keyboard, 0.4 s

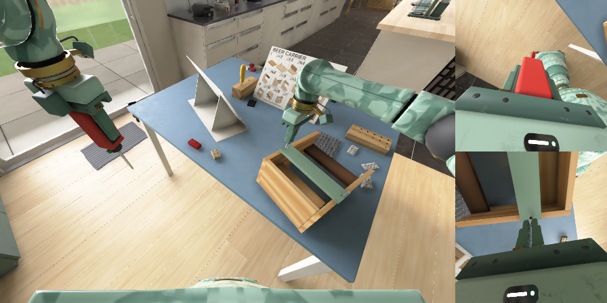R 214 424 412, -4 100 -9, -77 -9 -63, 5. L -273 258 273, 2 100 1, 96 -2 -26, 42. Base. Head 0 50. Camera 635, 0 77 64, 100 0 0

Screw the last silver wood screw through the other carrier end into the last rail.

R> d3 r8 s3 x5 L> x10
